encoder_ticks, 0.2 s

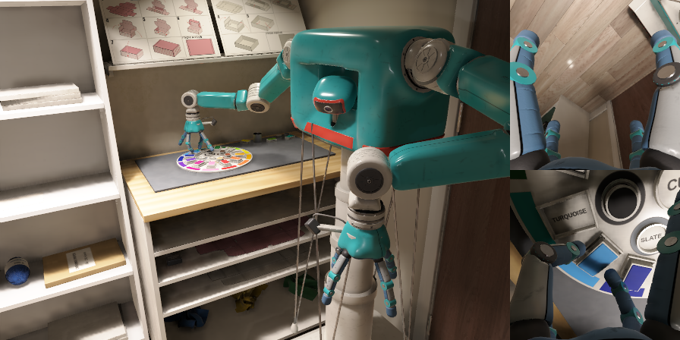R joints 2 52 26 63 45 -93 -67, 277 -723 47, -1 0 -100, 85 52 -1, 33, tips 0 -22 124, 89 0 114, 0 24 123, -91 0 113. L joints 22 80 -39 116 -106 78 -50, 344 424 108, 0 0 -100, 0 -100 0, 126, tips 0 73 123, 73 0 123, 0 -73 123, -73 0 123. Torso joints 528. Base. Camera 753 869 550, -40 -85 -35, -90 44 -4
2069,2645,2339,2769,2556,988,1285,33,0,-22,124,89,0,114,0,24,123,-91,0,113,2299,2955,1600,3372,841,2931,1474,126,0,73,123,73,0,123,0,-73,123,-73,0,123,528,0,0,2048

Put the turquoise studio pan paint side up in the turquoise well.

1997,2637,2412,2858,2563,937,1362,43,0,-28,124,94,0,111,0,28,123,-95,0,110,2299,2957,1601,3373,842,2931,1474,126,0,73,123,73,0,123,0,-73,123,-73,0,123,527,0,0,2048
